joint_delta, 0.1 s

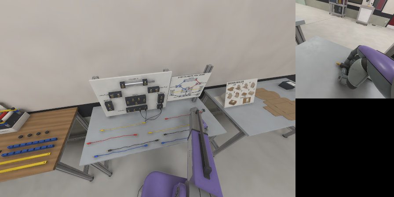R joints 11 69 253 -41 -88 160, 670 -270 -4, 21 -40 -89, -89 -46 0, 0, tips 18 33 104, 19 60 104, 6 36 87, -8 31 78, -19 33 70. Torso joints 696. Base. Camera 36 188 920, 70 15 -70, 21 -98 0

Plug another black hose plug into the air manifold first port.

R500499501500500500500t499500500i500499500m500500499r500500500l500500500 B500500500
